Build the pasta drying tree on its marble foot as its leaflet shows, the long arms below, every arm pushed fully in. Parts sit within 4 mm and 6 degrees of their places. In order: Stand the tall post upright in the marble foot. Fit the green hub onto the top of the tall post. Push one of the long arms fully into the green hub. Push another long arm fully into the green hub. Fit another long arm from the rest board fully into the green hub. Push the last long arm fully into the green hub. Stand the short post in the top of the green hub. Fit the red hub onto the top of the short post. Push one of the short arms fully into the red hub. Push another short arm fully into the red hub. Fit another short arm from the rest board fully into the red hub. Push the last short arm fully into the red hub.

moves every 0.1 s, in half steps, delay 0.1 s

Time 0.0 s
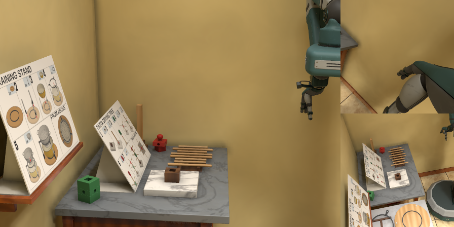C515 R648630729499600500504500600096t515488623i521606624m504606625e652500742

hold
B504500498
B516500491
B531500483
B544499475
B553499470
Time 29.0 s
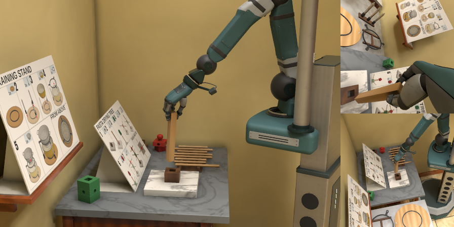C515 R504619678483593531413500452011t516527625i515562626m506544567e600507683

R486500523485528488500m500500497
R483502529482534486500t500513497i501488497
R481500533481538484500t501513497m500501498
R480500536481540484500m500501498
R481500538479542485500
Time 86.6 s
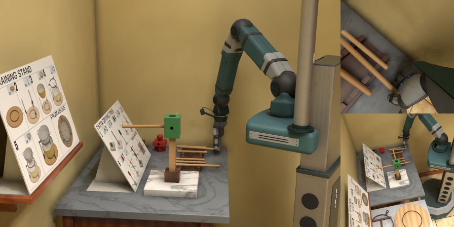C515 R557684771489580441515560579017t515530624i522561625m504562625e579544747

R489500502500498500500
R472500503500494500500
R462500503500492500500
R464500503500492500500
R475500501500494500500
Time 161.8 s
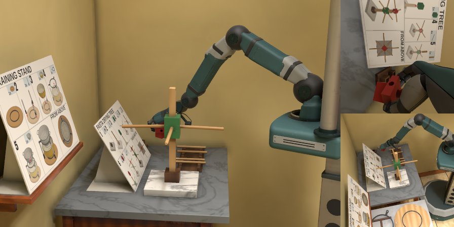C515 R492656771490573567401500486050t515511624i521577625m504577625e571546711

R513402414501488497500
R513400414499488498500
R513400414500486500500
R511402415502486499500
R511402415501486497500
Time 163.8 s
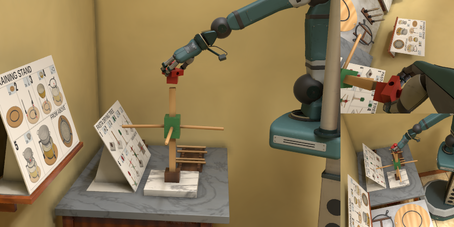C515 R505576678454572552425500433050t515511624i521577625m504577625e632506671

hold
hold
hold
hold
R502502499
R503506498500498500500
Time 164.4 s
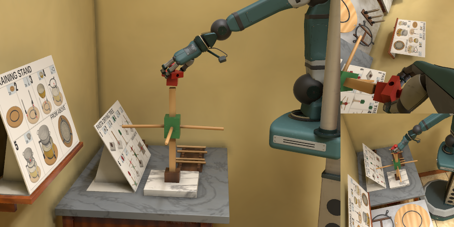C515 R505577677454573551426500433050t515511624i521577625m504577625e632506671

R503508498
R503510501
R501512502500500500500
R500512500
R500510500
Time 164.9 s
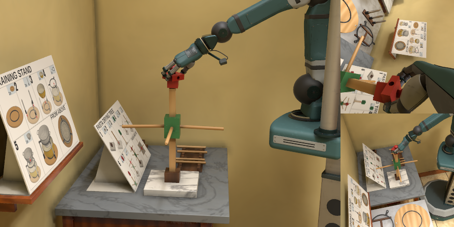C515 R506580677453572551426500433050t515511624i521577625m504577625e631506671

R501510502
R499510503
R498510504
R498508504501500502500
hold
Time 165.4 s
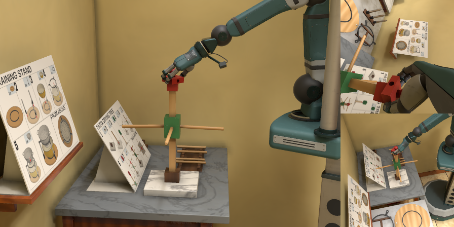C515 R505582677454572551426500433050t515511624i521577625m504577625e630506671

hold
hold
R501512502t501514499i499491499
R501524502t501513499m501495499
R501526502t501512499
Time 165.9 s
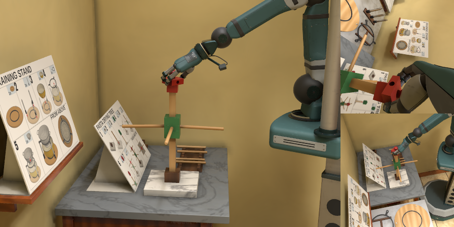C515 R505585677453572551426499433051t515511624i521577625m504577625e629506671

R501522502498502501500t501511499i500492499
R501514502
hold
Rt502511500m500496499
hold
R500500500
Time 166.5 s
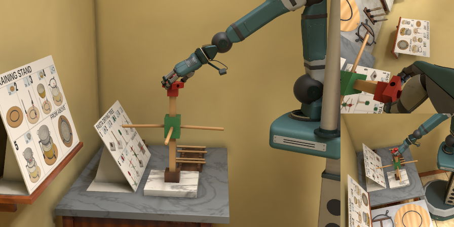C515 R505588677453572551425498433051t514511624i521577625m505577625e627506671

hold
hold
hold
R500500500
hold
hold
hold
R500500500
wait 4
Rt501506500i500496500m500498500
Rt500501500i500499500m500499500
Rt500498500i500502500m500502500
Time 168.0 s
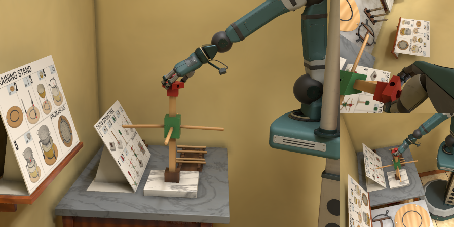C515 R505588677453572551425499433051t515511624i521577625m505577625e628506671

Rt500496500i500504500m500504500
Rt500495500i500508500m500509500
Rt500497500m500507500
Rt500501500
Ri500501500
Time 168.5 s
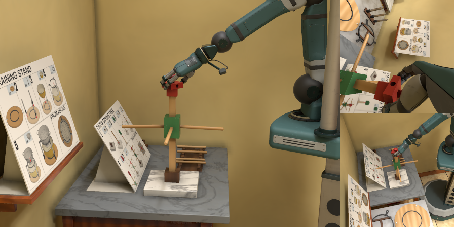C515 R505588677453572551425499433064t515506624i521585626m504585626e628506671

R504490495500498500500
R513472487500496500500
R519460481500496500500
R519458481500496500500
R512468485499496498500
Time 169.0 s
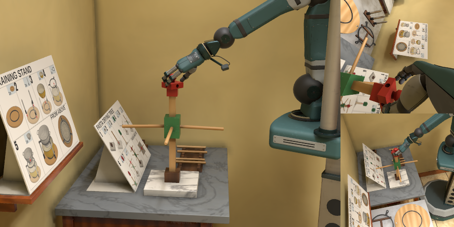C515 R508583675452572550427499432063t515508624i521586626m504586626e633506671

R505484492
R501496497
hold
hold
R521500496505494490500t500510500i500490500m500489500
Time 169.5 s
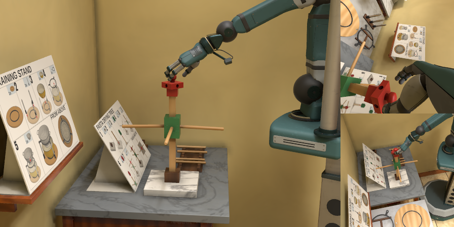C515 R509578673452572549428499431063t515508624i521586626m504586626e636506671

R543504494511490477500t500512500i500489500m500488500
R560516503516486462500t500511500i500489500m500488500
R567536517519484451500t500510500i500487500m500487500
R559564541518488446500t500510500i500488500m500492500
R542586564514494447500t500509500i500493500m500494500
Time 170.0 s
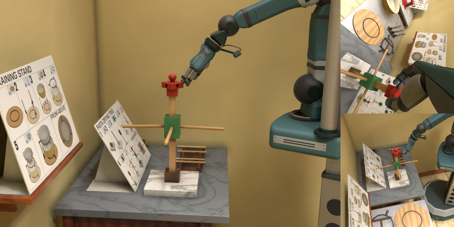C515 R524584675469578555441529425031t515522625i521569626m505568626e639506672

R524596577510498451500t500502499i500497499m500497499
R512598584506500456500t501505499i500495499m500495499
R508598589503502463500t500501500i500498500m500499500
R507598592501502467500t500505499i500497499m500499499
R506598593499498472500t500500501i500502500m500501500
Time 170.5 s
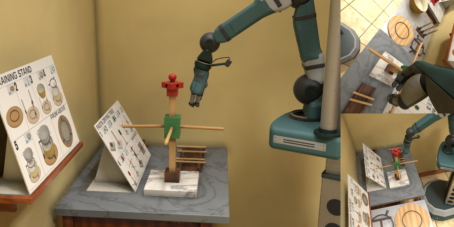C515 R530610696500580560459555427018t515530624i521562625m505563625e617507673

R505596596500496477500
R505594596498496482500
R505594596499494487500
R505592596499492491500
R505590596499490494500t500500499
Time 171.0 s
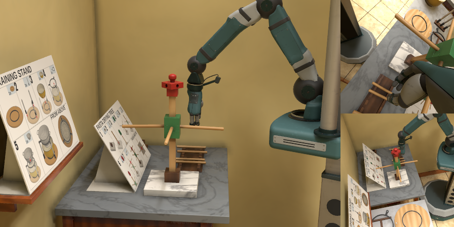C515 R532638723513579559474561425019t515530625i521563625m505563625e589519689

R503590597500490496500
R503590597501488497500
R503590597500486500500
R505588596500486500500
R504580587499488498500
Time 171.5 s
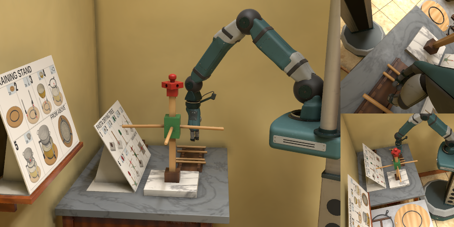C515 R532660746510579560484561422019t515530624i521563625m505564625e578532704

R502570576499490498500
R501552556500490500500
R502534537
R502518518
R501506506500498500500
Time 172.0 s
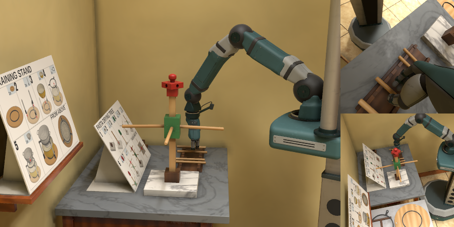C515 R533674762506580560491560421019t515530624i521563625m505564625e573548718

hold
hold
R499518498
R499536498
R499536503
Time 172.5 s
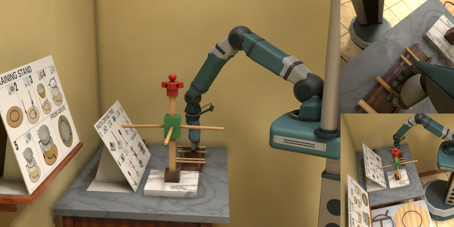C515 R533677762506580560492560421019t515530624i521563625m505564625e573549718

R501528506501502502500
R503520508
R501516509500502500500
hold
hold
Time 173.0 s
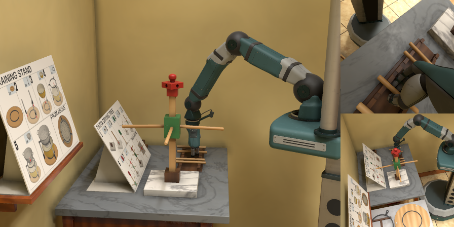C515 R533683764507580560490560421018t515530624i521563625m505562625e571555720

R501502502m499502501
hold
Rt500504501i500496501m500497501
Rt500504500i500496500m500496500
Rt500505500i500494500m500495500
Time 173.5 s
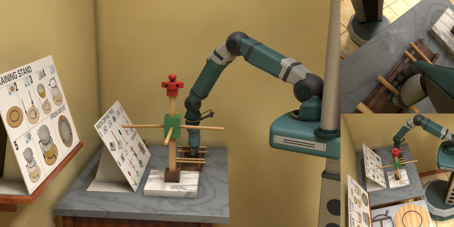C515 R533683764507580560490560421015t515531625i521562626m504561625e571555720

Rt500505500i500494500m500495500
Rt499500500i500495500m500501500
Rt500502499i500498499m500499499
Rt501508497i500496497m500497498
Rt502514496i500494497m500495498
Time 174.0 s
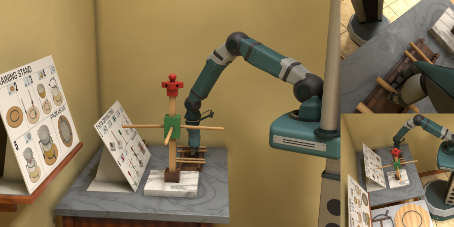C515 R533684764507580560490560421009t515534624i521557625m504558625e571555721

R502496499i499492497
R499472498t501513496
R494444499t501512496
R484426493500498500500
R469416488500494500500
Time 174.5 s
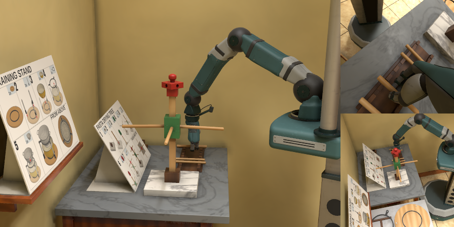C515 R532675764507580560490561421007t515535624i521557625m504558625e572551719

R450404484500492500500
R437394478500492500500
R432388474499490498500
R433388468499488498500
R434392458500486500500
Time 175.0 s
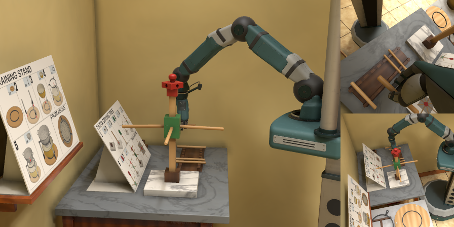C515 R517647758502580560497560420007t515535624i521557625m504558625e574540709

R436394446500484500500
R442398433500482500500
R446402425500480500500
R451408417500478500500
R454414411500476500500
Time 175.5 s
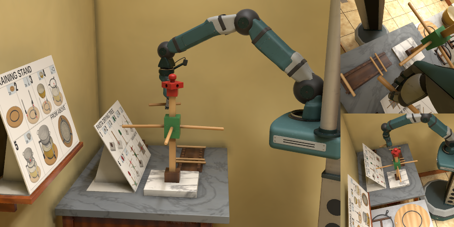C515 R500619740491580560511560421007t516535624i521557625m504558625e575532698

R455416405500474500500
R457416404500474500500
R457416404500474500500
R457418404499474498500
R457418404499474498500
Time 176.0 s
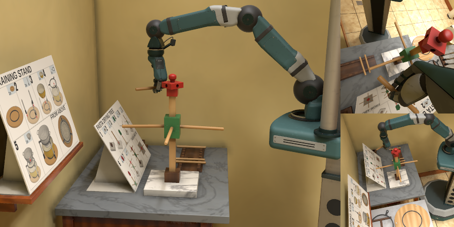C515 R488596714477580556530561426007t516535624i521557625m504558625e575528685

R459422403500474500500
R464428396500476500500
R471440389500478500500
R487474381500480500500
R506510381500484500500
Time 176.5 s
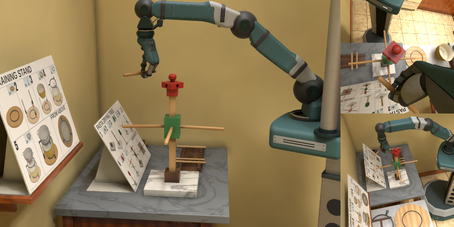C515 R478577681464580549547560436007t516535624i521557625m504558625e568533672

R527538396500490500500
R539552422500494500500
R541544460t500512496
R537526491500502500500
R523510502
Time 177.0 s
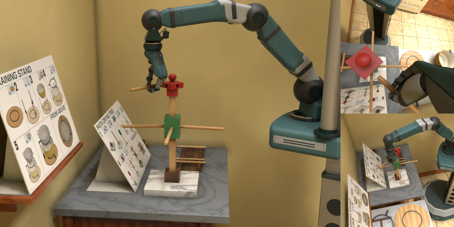C515 R486587664462580547550560438007t515535624i521557625m504558625e576526665

hold
R500502500
hold
R501500502
R503500505499500503500
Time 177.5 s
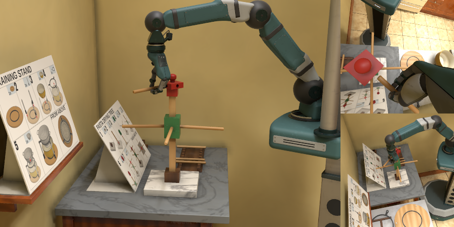C515 R488588664462580547550560438007t515535624i521557625m504558625e579524665

R505502509499500506500
R504500507
hold
R502500503
R507500507
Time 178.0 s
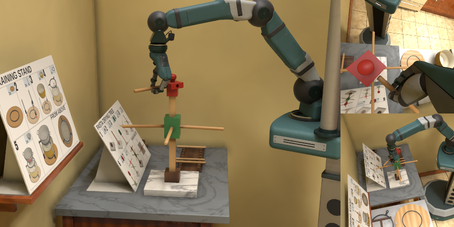C515 R489588665460579547548561437007t515535624i521557625m504558625e581522666

R510500508
R511500507
hold
hold
R501500502
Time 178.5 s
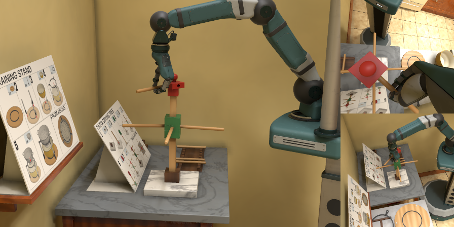C515 R491588667460579547548561437007t515535624i521557625m504558625e583521667

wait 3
R495500496500498500500
R489500490
R486500490500498500500
R489498493
R495498496
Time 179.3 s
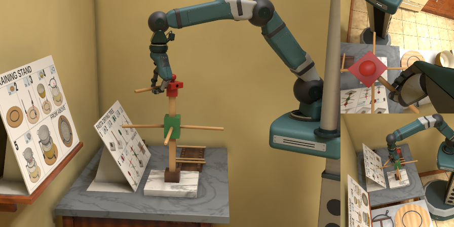C515 R489588665460579546549561438007t515535624i521557625m504558625e581522666

R499500498
hold
hold
R503502501499502503500
R507502503
R505502504499502503500
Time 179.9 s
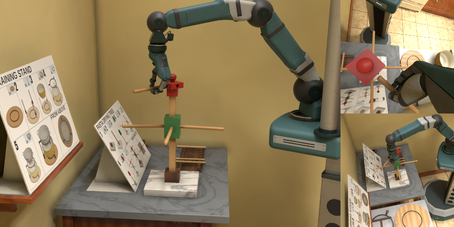C515 R488588665460579546548562438007t515535624i521557625m504558625e581522666

R501500502
R504500502
R508500505
R510498508
R510500508
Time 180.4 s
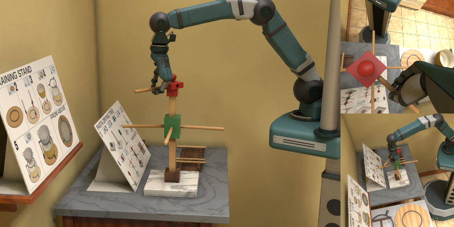C515 R489588666459578547547562437007t515535624i521557625m504558625e583521666

R506500506
hold
hold
hold
R495500496
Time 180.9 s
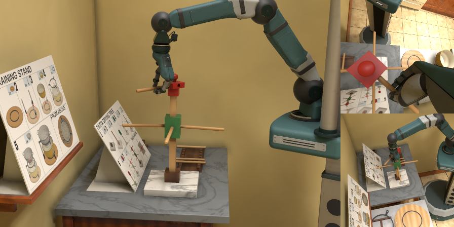C515 R491588667459578547547562437007t515535624i521557625m504558625e584520667

R490500492500498500500
R489500490
R490500492500498500500
R494500494
hold
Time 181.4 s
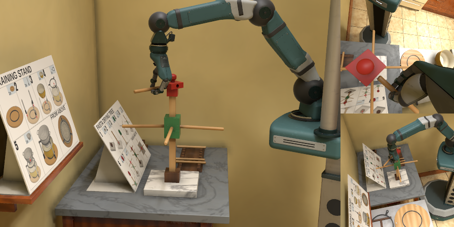C515 R488588665458578546548562438007t515535624i521557625m504558625e582522666

R500500500
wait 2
R502496503500502500500
R505492504
R504494502500502500500
Rm501495497
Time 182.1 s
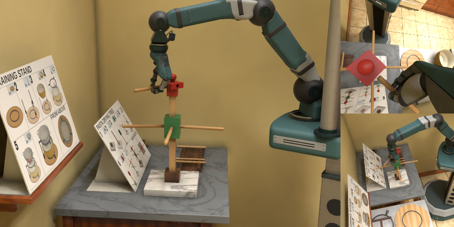C515 R489587665459578547547562437007t515535624i521557625m504558625e582521666

R504500502
R509500506
R510498508
R510498508
hold
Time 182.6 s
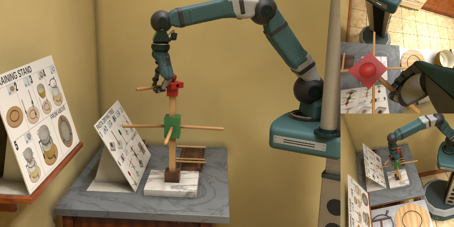C515 R490587666459578547547562437007t515535624i521557625m505558624e583520666

hold
hold
R506500506499500503500
R512500511500500504500
R517498513500500504500
R516498511500500504500
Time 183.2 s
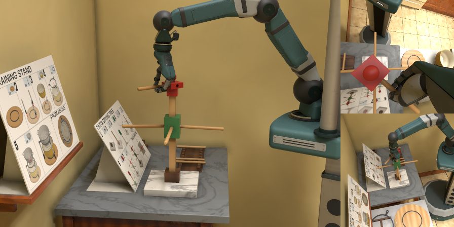C515 R492587668458578547546563437007t515535624i521557625m505558624e586519667

R514498510500500504500
R514498510500500504500
R514500510500500504500
R512498509
R508498505499500503500
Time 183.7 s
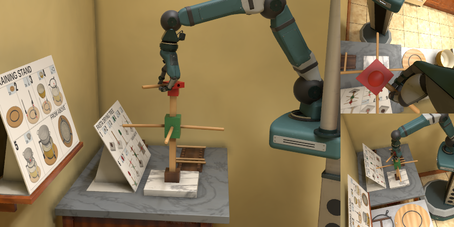C515 R496587671454576546543565437007t515535624i521557625m505558624e592515668

hold
R501500502500500500500
hold
hold
Rt501512496m500496499
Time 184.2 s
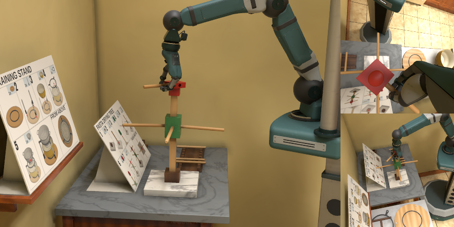C515 R497587671453575546543565437007t515535624i521557625m505558624e593515669

Rt501506499i500496499m500498500
Rt500499500i500499500m500500499
Rt500498500i500502500m500502499
Rt500496500i500504500m500504500
Rt500496500i500505500m500505501
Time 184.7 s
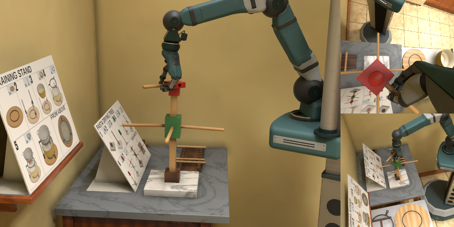C515 R497587671453575546543565437011t515533624i521559625m504560624e593515669

Rt500497500m500503500
Ri500503500m500502500
Ri500502500
R507488496
R516466488500496500500m500501501
